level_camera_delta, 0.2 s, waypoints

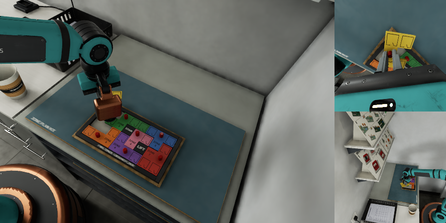R -155 529 408, 0 100 0, 90 0 44, 13. Camera 614, 9 81 58, 99 -11 0

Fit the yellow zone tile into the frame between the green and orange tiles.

R491517474500565500487
